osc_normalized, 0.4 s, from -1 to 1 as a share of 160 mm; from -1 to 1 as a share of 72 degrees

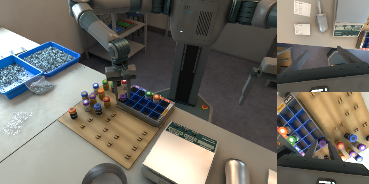R 575 -236 66, 1 0 -100, 52 -86 0, 45. L 608 310 237, 0 0 -100, 0 -100 0, 128. Base. Camera 1166 76 689, -69 -27 -67, -36 93 0

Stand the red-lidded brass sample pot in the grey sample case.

[0.081, -0.135, 0.348, 0.000, 0.000, 0.000, 0.29, -0.002, 0.001, 0.001, 0.000, 0.000, 0.000, -1.00, 0.000, 0.000, 0.000]
